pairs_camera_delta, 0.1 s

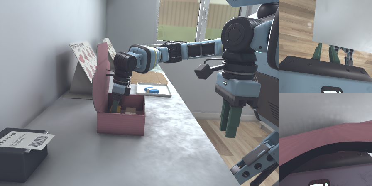R -104 73 920, -23 94 27, 1 -27 96, 83. L 203 82 505, -6 96 27, -1 -27 96, 24. Base. Camera 343, 6 -96 -27

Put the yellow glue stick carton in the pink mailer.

R: position x=-1 y=+1 z=+0 rotation rx=+0.0 ry=+0.0 rz=+0.1 grip=+4 | L: position x=+0 y=+0 z=+0 | base forward=+0 left=+0 turn_left=+0.0
